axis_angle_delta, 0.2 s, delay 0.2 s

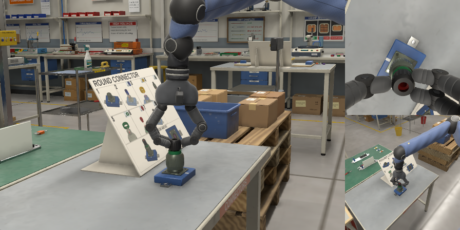R 703 35 943, 4 2 -100, 83 55 5, 26, tips 0 -26 159, 15 22 160, -15 22 160. Camera 80 1022 1246, 53 -83 -19, -84 -54 -2

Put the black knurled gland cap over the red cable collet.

position: 0.1 0.2 -0.2; rotation: -0.04 0.06 1.00 42.0; gripper: 4.1; thumb: 0.0 -0.7 0.0; index: 0.0 0.7 0.0; middle: 0.0 0.7 0.0
